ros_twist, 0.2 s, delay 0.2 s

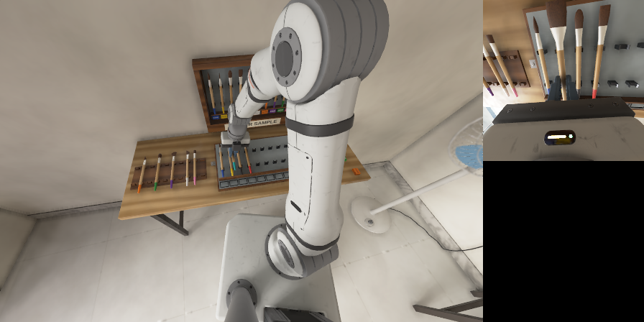R 421 228 69, -4 15 -99, 24 -96 -15, 9. Base. Camera -6 155 655, 55 4 -83, 8 -100 0

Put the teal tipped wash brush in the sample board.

twist: {linear: {x: 0.050, y: -0.180, z: -0.037}, angular: {x: 0.07, y: 0.02, z: 0.00}}
gripper: {position: 0.000}
cmd_vel: {linear: {x: 0.000, y: 0.000}, angular: {z: 0.00}}
